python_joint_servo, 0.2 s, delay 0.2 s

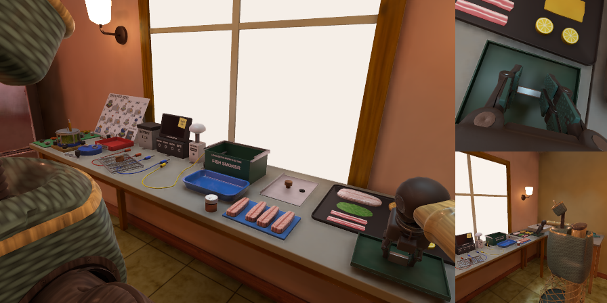R joints 121 86 68 120 79 71 34, 674 -506 902, 52 1 -85, 2 -100 0, 41. Torso joints 465. Camera -52 -444 1335, 80 51 -31, 55 -84 3
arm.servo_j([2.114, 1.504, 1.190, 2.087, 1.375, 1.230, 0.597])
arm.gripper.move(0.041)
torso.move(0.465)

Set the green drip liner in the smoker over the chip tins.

arm.servo_j([2.161, 1.488, 1.220, 2.069, 1.425, 1.293, 0.582])
arm.gripper.move(0.036)
